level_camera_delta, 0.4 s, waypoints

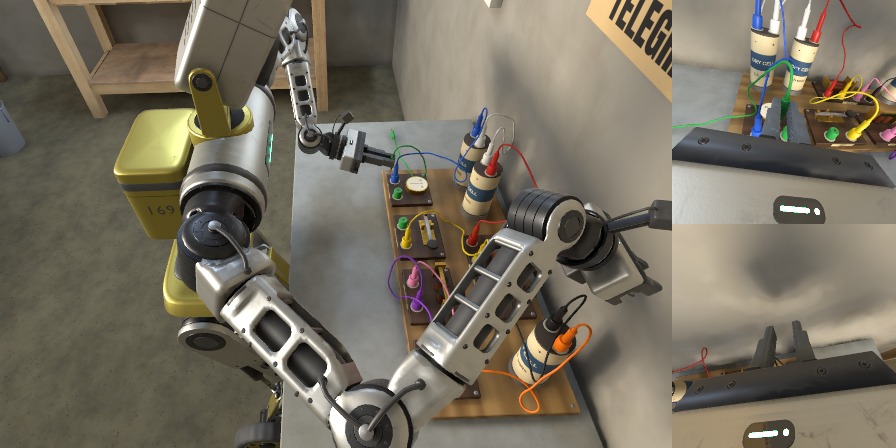R 393 472 318, 82 58 3, 3 0 -100, 24. L 125 714 839, 97 22 -14, -14 1 -99, 10. Base. Camera 845, -1 75 66, 100 2 0

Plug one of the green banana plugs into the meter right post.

R500500500 L517527471498500492490 B500500500
